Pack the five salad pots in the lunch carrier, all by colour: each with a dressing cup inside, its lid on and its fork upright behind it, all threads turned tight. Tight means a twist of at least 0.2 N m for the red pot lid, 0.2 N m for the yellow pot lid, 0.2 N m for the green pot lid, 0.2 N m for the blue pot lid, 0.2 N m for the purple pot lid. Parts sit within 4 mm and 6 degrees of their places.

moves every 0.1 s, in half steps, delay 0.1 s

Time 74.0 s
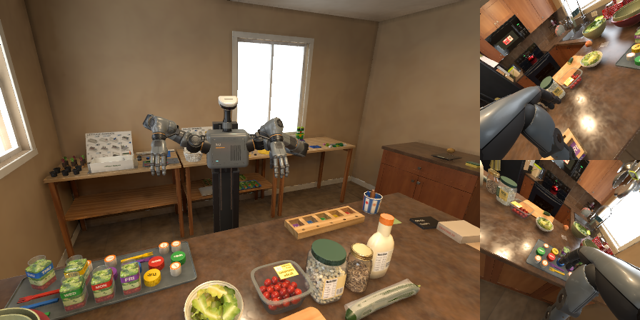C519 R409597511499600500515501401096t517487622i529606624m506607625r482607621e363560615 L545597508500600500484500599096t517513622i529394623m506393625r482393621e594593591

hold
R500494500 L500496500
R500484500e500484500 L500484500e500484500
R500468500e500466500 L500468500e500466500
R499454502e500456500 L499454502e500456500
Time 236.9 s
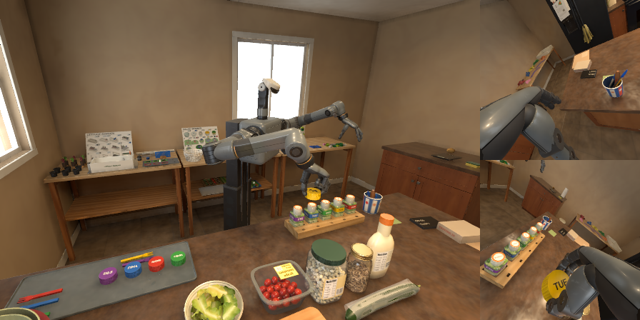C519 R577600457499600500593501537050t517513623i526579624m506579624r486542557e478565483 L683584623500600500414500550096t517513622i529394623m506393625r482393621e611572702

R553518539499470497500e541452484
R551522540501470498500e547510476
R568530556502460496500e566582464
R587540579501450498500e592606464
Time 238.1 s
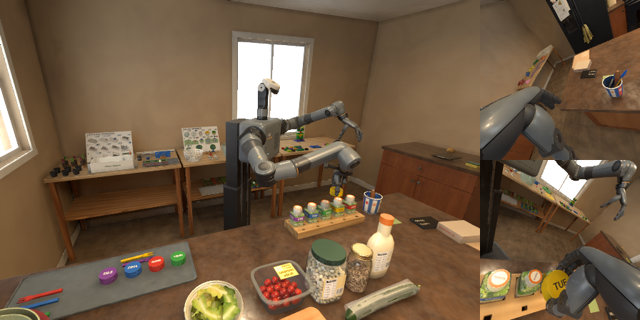C519 R623624511500600500522500598050t517513623i526579624m506579624r486542557e536591480 L683584623500600500414500550096t517513622i529394623m506393625r482393621e611572702

R553544576501470498500
R533540550501480498500
R515526521
hold
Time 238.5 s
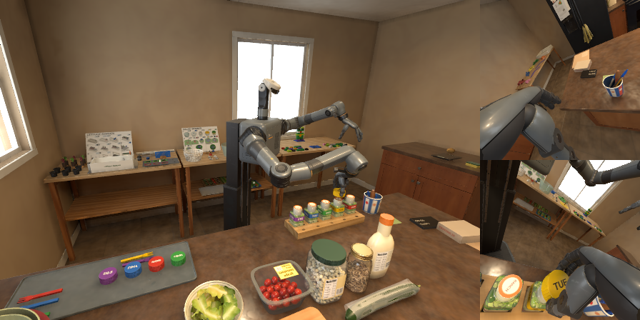C519 R632632523500600499506501600050t517513623i526579624m506579624r486542557e547594486 L683584624500600500414500550096t517513622i529394623m506393625r482393621e611572702

R497500497501500498500
hold
hold
hold
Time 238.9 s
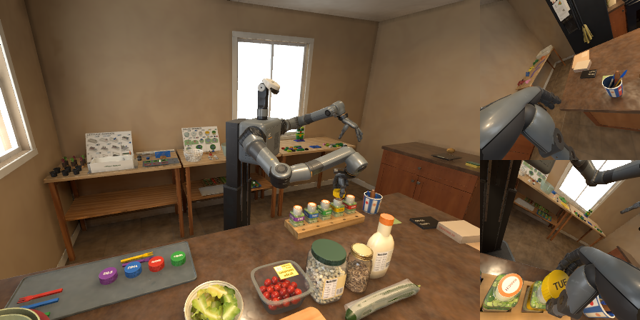C519 R631632523501600500505500600050t517513623i526579624m506579624r486542557e547595486 L683584623500600500414500550096t517513622i529394623m506393625r482393621e611572702

hold
R502516501499500502500
R504530502498500504500
R504532502
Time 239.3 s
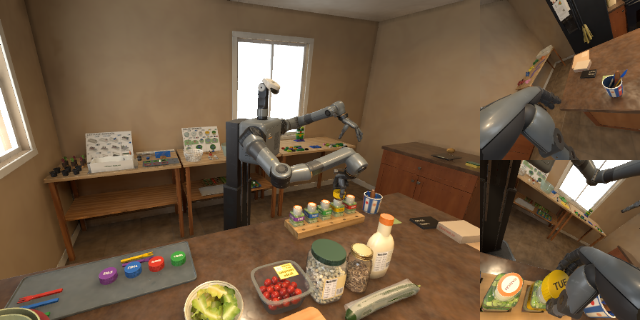C519 R632634523500600499505501600050t517513623i526579624m506579624r486542557e548595487 L683584623500600500414500550096t517513622i529394623m506393625r482393621e611572702

R504524502
R499520502
R497518501
R498516499
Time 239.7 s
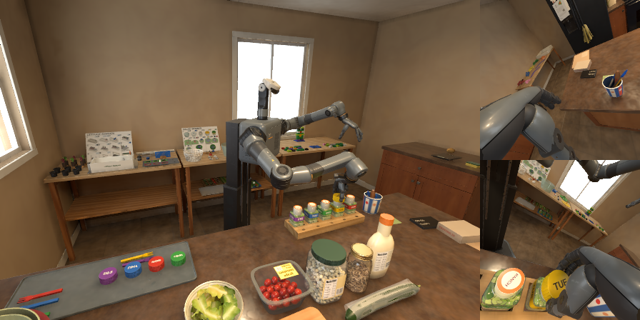C519 R632640523499600499505501600050t517513623i526579624m506579624r486542557e548597488 L683584623500600500414500550096t517513622i529394623m506393625r482393621e611572702

R500512500500504500500
R500508500500526500500
R500502500500554500500
R498502499500582500500
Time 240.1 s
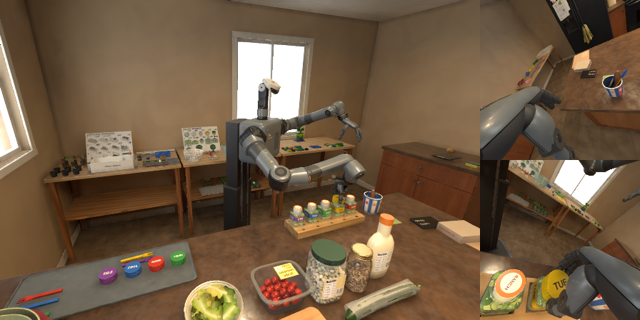C519 R632642523499600499524501597050t517513623i526579624m506579624r486542557e543599487 L683584624500600500414500550096t517513622i529394623m506393625r482393621e611572702

R498504499500602500500
R499504502500610500500
R499504502500612500500
R498504504500614500500
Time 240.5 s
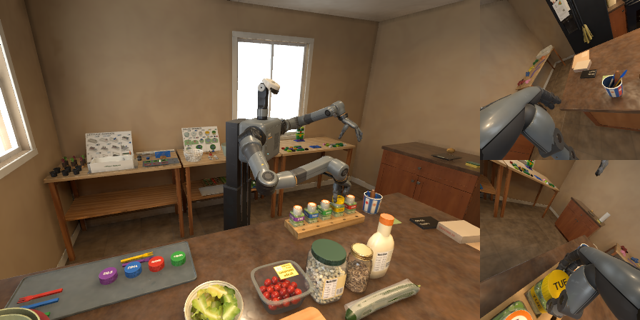C519 R632642523498600499579502561050t517513623i526579624m506579624r486542557e532602484 L683584623500600500414500550096t517513622i529394623m506393625r482393621e611572702

R500504504501614498500
R500506504501612498500
R500506504500612500500
R503506503500612500500
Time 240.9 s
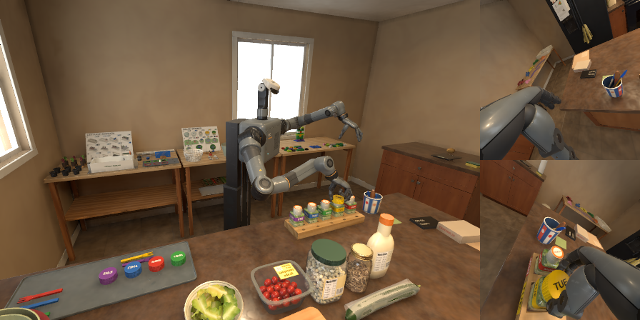C519 R632642524499600501596501473050t516513623i526579624m506579624r486542557e530614492 L683584623500600500414500550096t517513622i529394623m506393625r482393621e611572702

R505506504500614500500
R505506504499614502500
R504506506499608502500e581514566
R506504511499582502500e580442489
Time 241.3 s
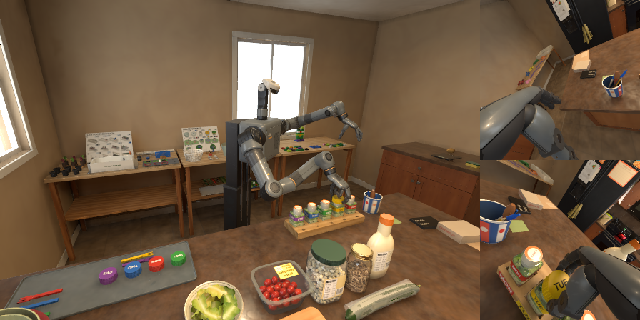C519 R633642524500600502554501416050t515513623i526579624m506579624r486542557e540621503 L683584623500600500414500551096t517513622i529394623m506393625r482393621e611572702

R505506509499558502500t505516498m500491499e575374427
R501508498501550503500e565362431
R499508497503548503500e555388466
R500506500503548503500e548410489
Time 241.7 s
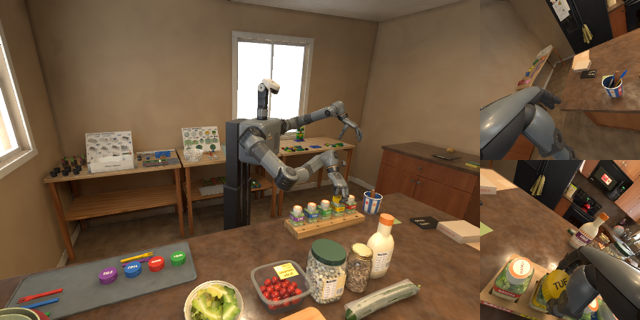C519 R633642524501600500509500400050t517513623i526579624m506579624r486542557e559596495 L683584623500600500414500550096t517513622i529394623m506393625r482393621e611572702

R499506502501554503500e548422504
R501506503502556501500e546434514
R501506503502538501500e528460511
hold
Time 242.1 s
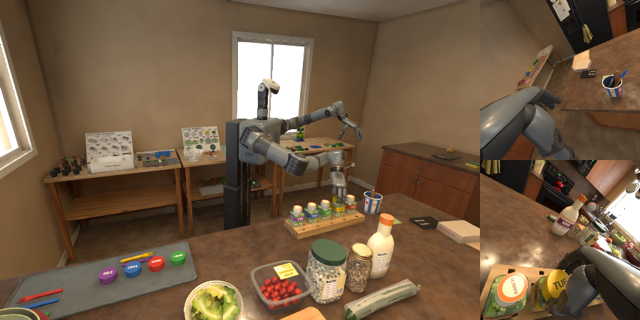C519 R633642524501600499474500403050t518513623i527579624m506579624r486542557e567583497 L683584624500600500414500550096t517513622i529394623m506393625r482393621e611572702

hold
hold
Rt501508500i500495500m500496500
R503504503t499500500i500499500m500499500e503488499
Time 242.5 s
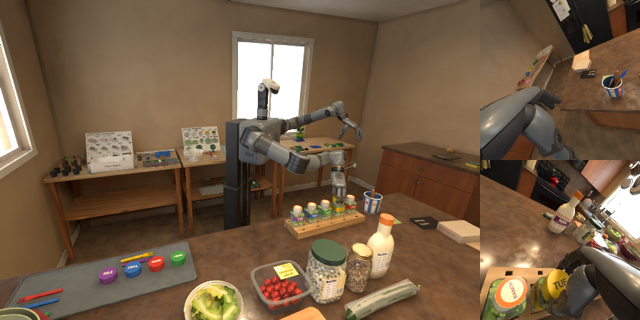C519 R633642523501600500473500404050t518513623i527580624m506579624r486542557e567583497 L683584623500600500414500550096t517513622i529394623m506393625r482393621e611572702

R501500503t500499500i500501500m500501500e504486500
R499490502t500498500i500501500m500501500e498488495
R495466496502498501500t500498500i500502500m500502500e496478490
R485444485502496501500t500498500i500503500m500503500e483454474
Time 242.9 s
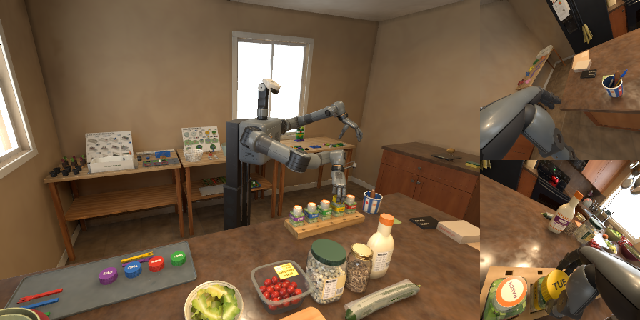C519 R633639523501600500474501403055t517510623i527582625m506581625r486542557e567579496 L683584623500600500414500550096t517513622i529394623m506393625r482393621e611572702

R459450462500490500500t500492500i501508500m500509500r500499504e458454455
R434472439500482500500t500488500i501512500m500513500r500499505e422466436
R415490418500474500500t500490500i501510500r500499505e393472428
R402498406500472500500r500499505e370472432
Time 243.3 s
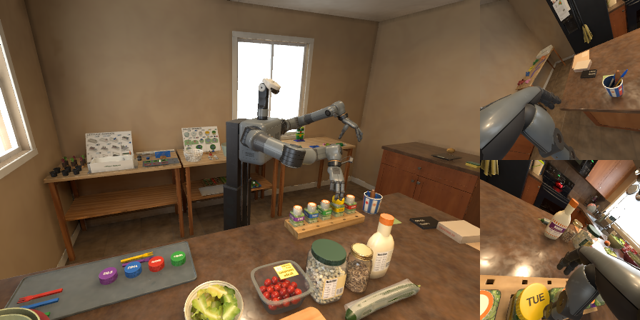C519 R621632511501600501486501401077t517500624i528593625m506593625r487541561e552571483 L683584624500600500414500550096t517513622i529394623m506393625r482393621e611572702

R397502402501472503500r500499505e355468443
R397504402499474502500e347460461
R399506405499480502500e348460481
R399504405500484500500e347452500
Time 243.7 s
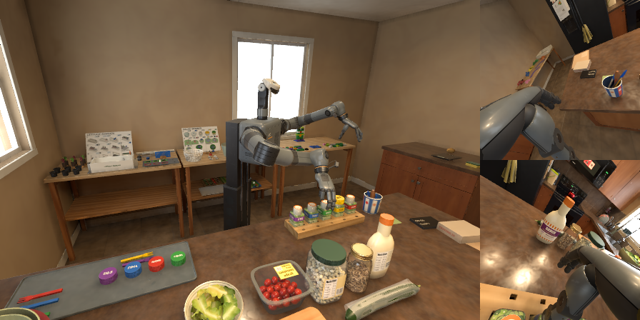C519 R599632490500600501505501400080t517498623i528594625m506595625r487540566e520563473 L683584623500600500414500550096t517513622i529394623m506393625r482393621e611572702

R399504405500488500500
R397504404498492499500
R393506407
R389504412500502500500
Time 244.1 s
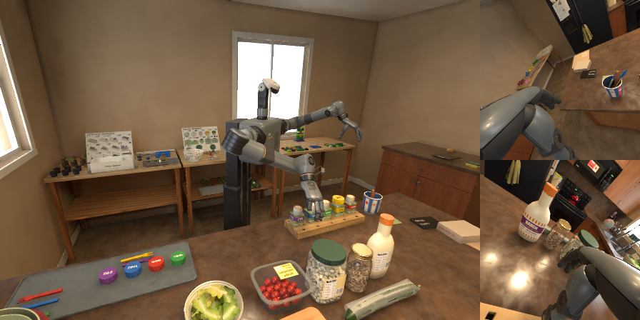C519 R580633473500600501512501401080t517498623i528594625m506595625r487540566e497554477 L683584623500600500414500550096t517513622i529394623m506393625r482393621e611572702

R385504421500508500500
R380504429500514500500
R375504440500518500500e435456569
R370506447499524502500
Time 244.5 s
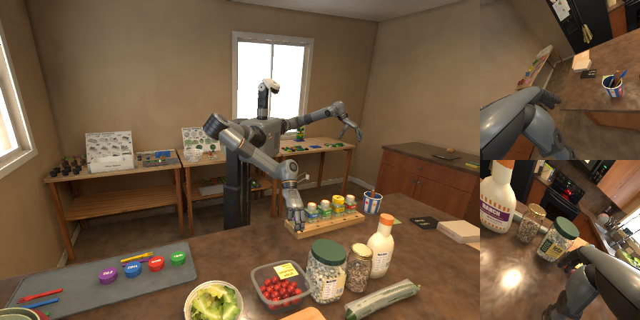C519 R556634456500600501506501400080t517498623i528594625m506595625r487540566e477542489 L683584623500600500414500550096t517513622i529394623m506393625r482393621e611572702

R367506456497530501500
R365506466499534502500
R365504477500540500500
R362504483500544500500
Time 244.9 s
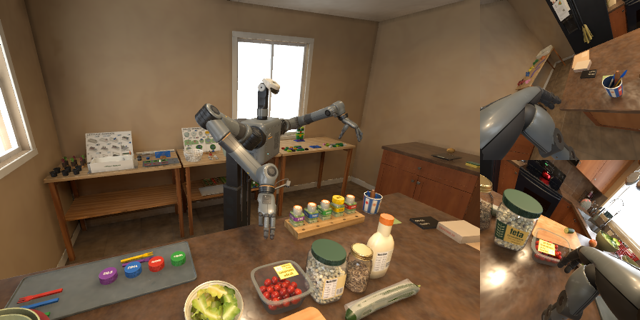C519 R523635446500600501479501402080t517498623i528594625m506595625r487540566e466532506 L683584623500600500414500550096t517513622i529394623m506393625r482393621e611572702

R362506485500548500500
R361506486500552500500
R361506486499554502500e491492529
R363508487499558502500e492498519
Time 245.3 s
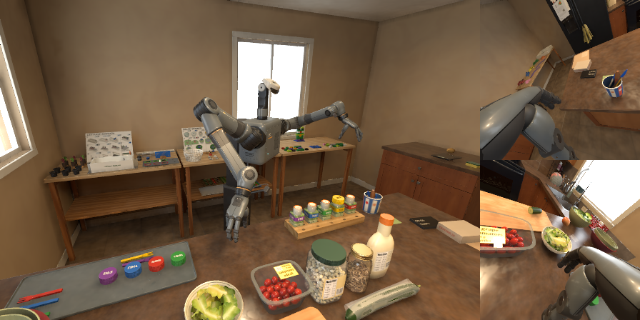C519 R494636443500600500445500417080t517498623i528594625m506595625r487540566e463528515 L683584623500600500414500550096t517513622i529394623m506393625r482393621e611572702

R363514485502562501500e497504501
R365522486502562501500e501508487
R365528486499564502500e504514474
R367532487499566502500e506522464
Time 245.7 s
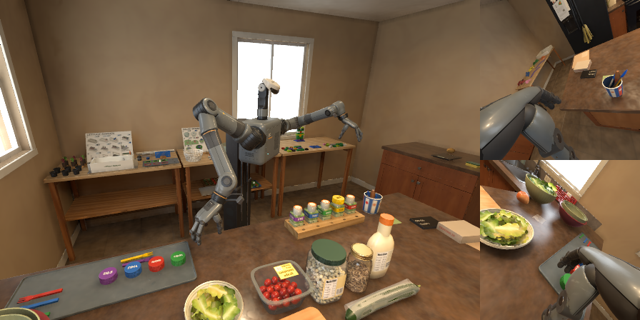C519 R464640440501600500413500451080t517498623i528594625m506595625r487540566e463529513 L683584624500600500414500550096t517513622i529394623m506393625r482393621e611572702

R367532487501568503500
R367532487502568501500
R367534487502568501500
R376534486501566503500
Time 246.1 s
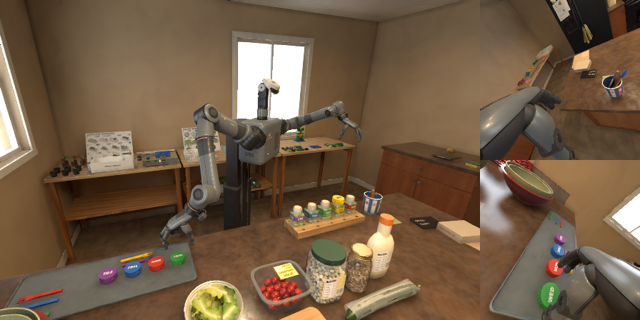C519 R439646437501600500400501493080t517498623i528594625m506595625r487540566e465534506 L683584623500600500414500550096t517513622i529394623m506393625r482393621e611572702

R401534488501554503500
R431534489499538502500
R466522493499520502500
R490508498
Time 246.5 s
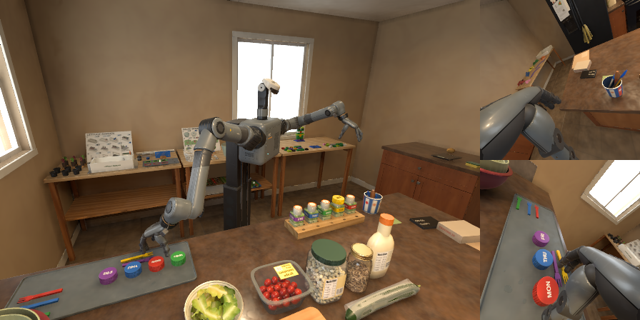C519 R419653435500600500404500528080t517498623i528594625m506595625r487540566e473545492 L683584623500600500414500550096t517513622i529394623m506393625r482393621e611572702

hold
hold
hold
hold
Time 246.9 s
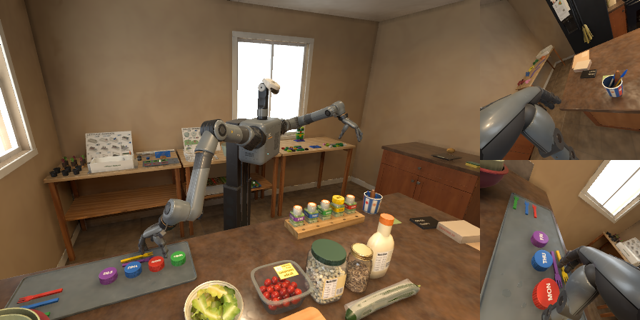C519 R419653435499600500404500529080t517498623i528594625m506595625r487540566e474547490 L683584624500600500414500550096t517513622i529394623m506393625r482393621e611572702

R502502496
hold
hold
hold
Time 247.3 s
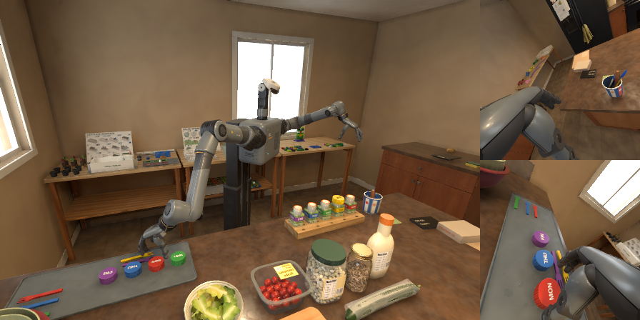C519 R419654434499600500404499529080t517498623i528594625m506595625r487540566e474547490 L683584623500600500414500550096t517513622i529394623m506393625r482393621e611572702

R498520504t500506500i499495500m500495500
R498540506501500498500
R498548504m500495500
R500544500t500505500i500498500e517532479
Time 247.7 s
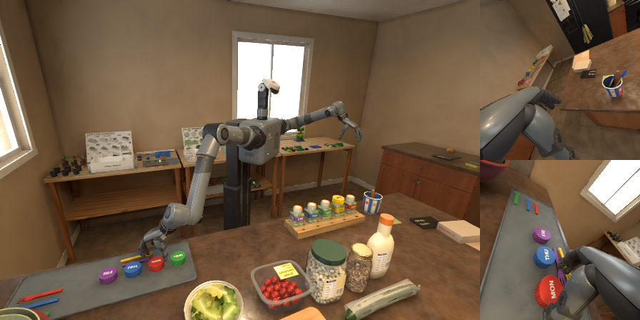C519 R419659435500600500404500529071t517503623i528590625m506591625r487540566e477549487 L683584624500600500414500550096t517513622i529394623m506393625r482393621e611572702

R500534500t500501500
R496520505
R502508501
hold
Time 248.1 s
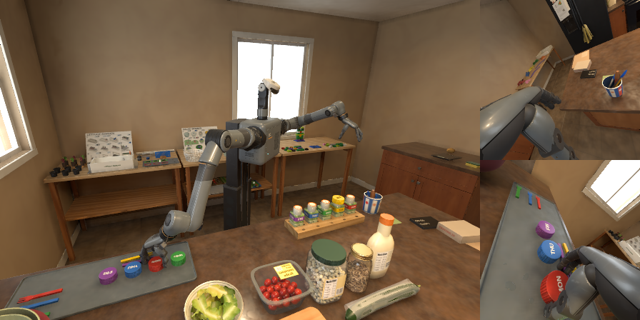C519 R419665435500600500404500529068t517505623i527589625m506589625r487540566e480555484 L683584623500600500414500550096t517513622i529394623m506393625r482393621e611572702

hold
hold
hold
hold
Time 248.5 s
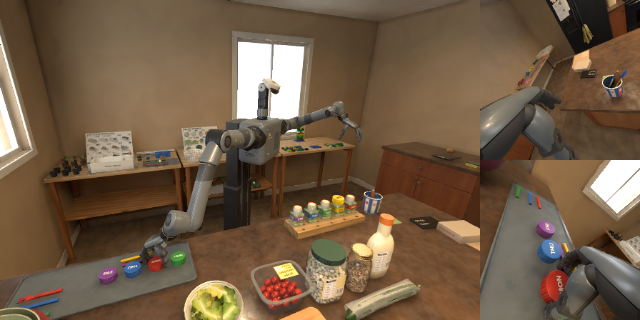C519 R419665435500600500404500529068t517505623i527589625m506589625r487540566e480555484 L683584623500600500414500550096t517513622i529394623m506393625r482393621e611572702

hold
R499498502
hold
hold
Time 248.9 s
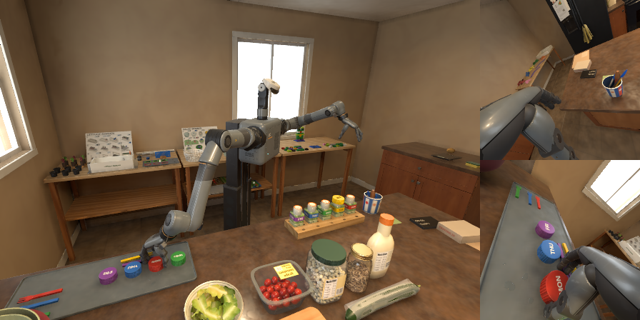C519 R418665436500600500404500529068t517505623i527589625m506589625r487540566e480555484 L683584623500600500414500550096t517513622i529394623m506393625r482393621e611572702

hold
Rt500505500i500495500m500495500
hold
Rt500505500i500495500m500495500
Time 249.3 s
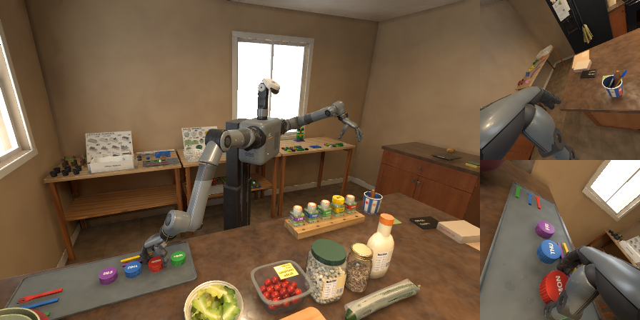C519 R419665436500600500404500529064t517507623i527586625m506587625r487540566e479555484 L683584623500600500414500550096t517513622i529394623m506393625r482393621e611572702

Rt500505500i500495500m500495500
Rt500504500i500495500m500495500
Rt500504500i500495500m500495500
Rt500499500i500499500m500495500
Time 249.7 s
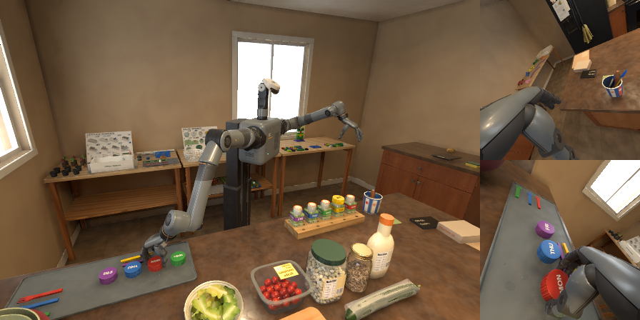C519 R419665436500600500404500529053t517511624i527581625m506581625r487540566e479555484 L683584623500600500414500550096t517513622i529394623m506393625r482393621e611572702

Rt500502500i500499500m500499500
Rt500509499i500496499m500497499r500500498
Rt501517498i499493499m500495498r500500497
R502484501500498500500t501517498m500493498
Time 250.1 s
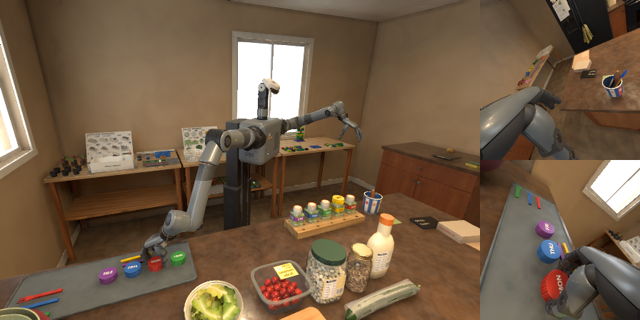C519 R419665436500600500404500529051t517512623i527580624m506580625r487540565e479555484 L683584623500600500414500550096t517513622i529394623m506393625r482393621e611572702

R508458501500496500500t501517498i499491499m500492498r500500497
R524440504500482500500r500500497
R553438507500462500500
R585444509498442499500r500500497
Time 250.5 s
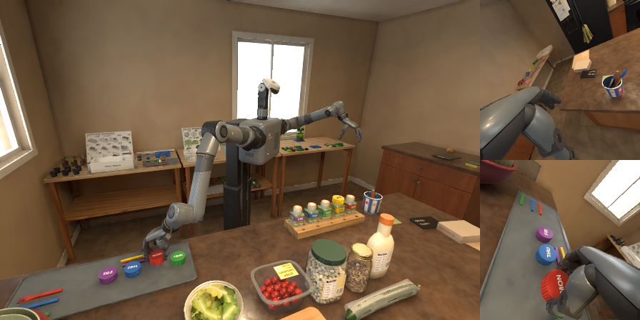C519 R424655436500600501401500515050t517513623i527579624m506579624r487540561e473542492 L683584623500600500414500550096t517513622i529394623m506393625r482393621e611572702

R613456509498430499500
R630464510499422497500
R636466510499418497500m500492499r500501498
R635468512501418498500
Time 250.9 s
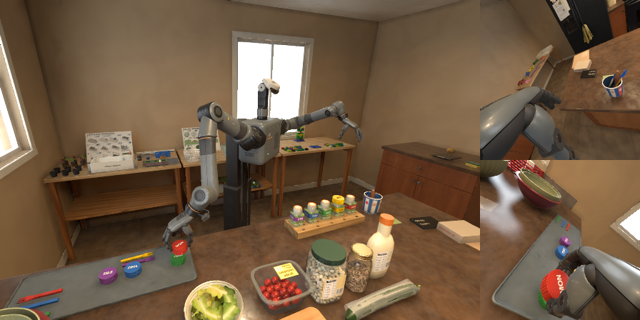C519 R450646438500600500408500461050t517513623i527579624m506579624r487541559e469528506 L683584623500600500414500550096t517513622i529394623m506393625r482393621e611572702

R633468513500420500500
R632468511499420497500r500501499
R634470511499420497500e490484539
R634474511501420498500
